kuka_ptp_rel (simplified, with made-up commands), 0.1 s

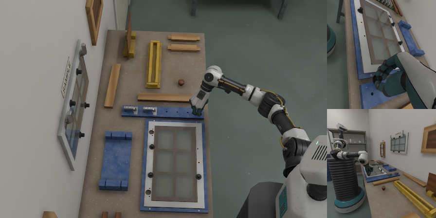R joints 16 65 67 98 -85 -80, 384 -568 71, 0 -1 -100, 52 85 0, 7, tips 15 34 124, 24 58 125, 6 56 125, -9 40 59, -21 39 53. Torso joints 328. Base. Camera 467 537 1657, 5 -57 -82, -99 -13 3

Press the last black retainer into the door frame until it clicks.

PTP_REL {A1 -1.29, A2 -0.01, A3 3.94, A4 0.54, A5 -0.32, A6 0.15}
GRIP(0.0)
SET_thumb({thumb_x 0.0, thumb_y 1.2, thumb_z -0.9})
SET_middle({middle_x 0.0, middle_y -1.0, middle_z 0.0})
